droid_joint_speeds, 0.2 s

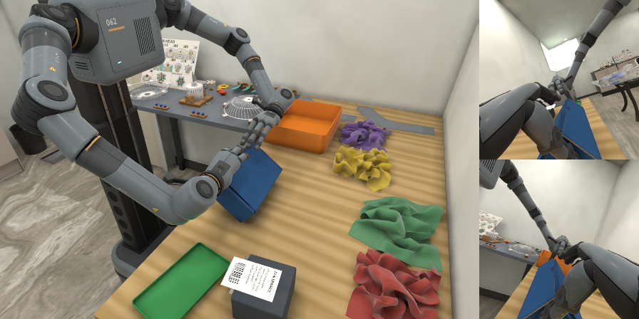R joints 54 54 -95 64 3 70 67, 516 -124 156, -27 62 -73, 17 78 60, 96, tips 17 -14 121, 29 106 123, 6 107 124, -18 107 121. L joints 44 48 -77 74 -11 50 77, 514 27 157, -20 -63 -75, -26 77 -58, 96, tips 17 14 121, 29 -102 125, 6 -107 125, -18 -107 121. Torso joints 770. Base. Camera 894 -688 639, -42 72 -55, 88 48 -4

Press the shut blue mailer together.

[0.04, -0.05, -0.03, -0.11, 0.01, 0.07, 0.11, 0.08, 0.000, 0.000, 0.000, 0.000, 0.000, 0.000, 0.000, 0.000, 0.000, 0.000, 0.000, 0.000, 0.05, -0.06, -0.03, -0.13, 0.04, 0.11, 0.08, 0.09, 0.000, 0.000, 0.000, 0.000, 0.000, 0.000, 0.000, 0.000, 0.000, 0.000, 0.000, 0.000, 0.000, 0.000, 0.000, 0.00]
